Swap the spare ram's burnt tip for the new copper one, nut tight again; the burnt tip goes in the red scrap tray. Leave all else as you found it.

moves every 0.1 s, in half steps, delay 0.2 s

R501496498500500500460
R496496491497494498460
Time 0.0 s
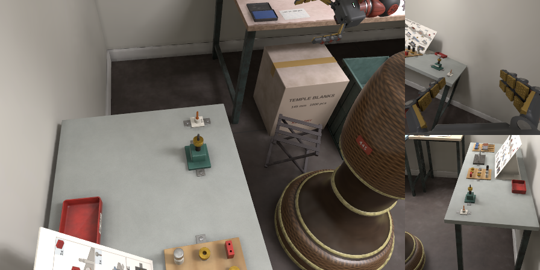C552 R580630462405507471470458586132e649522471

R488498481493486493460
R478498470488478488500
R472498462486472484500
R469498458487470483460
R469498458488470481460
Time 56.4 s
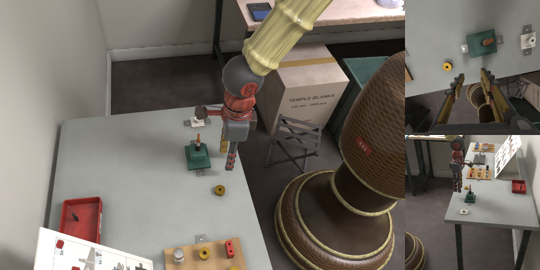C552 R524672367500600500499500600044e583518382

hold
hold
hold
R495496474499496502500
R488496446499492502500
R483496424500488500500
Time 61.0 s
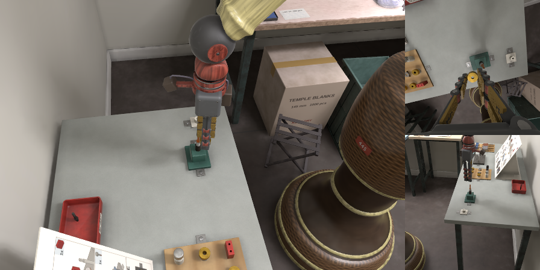C552 R506651369500600499504501600026e585514385

R495512511
R503520499
R504518498
R503510499
hold
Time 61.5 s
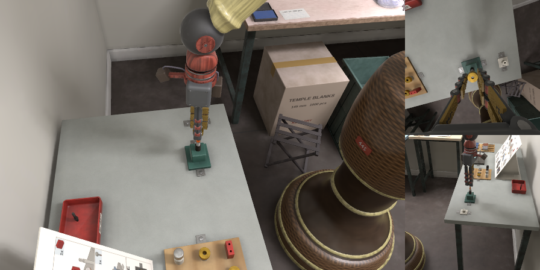C552 R502654375500600500506500600026e582517389

hold
R503496499
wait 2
R503496499
hold
R503496499
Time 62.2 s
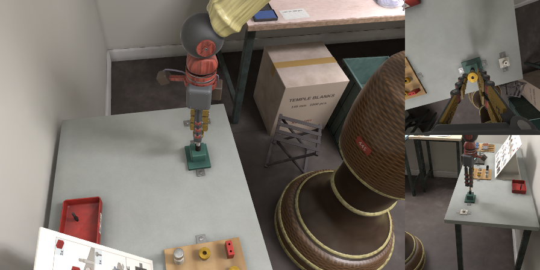C552 R503655375500600500506500600026e582518389

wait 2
R503498499
R504500500
R504504500
R502506501
R502504501
R502500501
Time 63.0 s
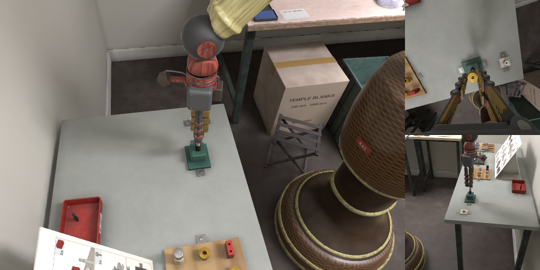C552 R503656374500600500506500600026e581518388

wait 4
R502496501
hold
hold
hold
R502508501
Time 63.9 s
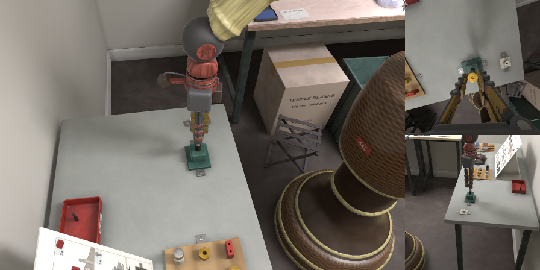C552 R503657375500600500506500600026e581519388

R502520501
R503524502
R502518501500508500500
R503508502500546500500
R503502502500588500500
R503502502500610500500
